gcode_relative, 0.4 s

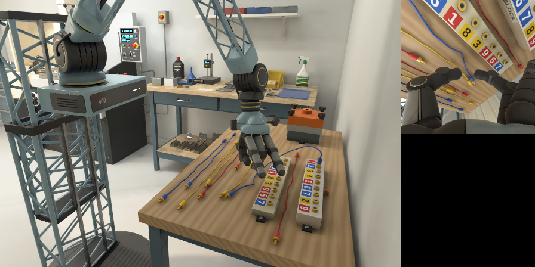R 662 16 955, 10 -19 -98, 58 -79 21, 25, tips 0 -26 158, 30 125 157, 0 23 160, -30 125 157. Base. Camera 775 -762 1350, -32 88 -35, 94 34 0

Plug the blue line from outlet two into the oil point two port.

G91 G1 X0.9 Y1.8 Z-6.9 A0.6 B-0.7 C0.2 S25.2
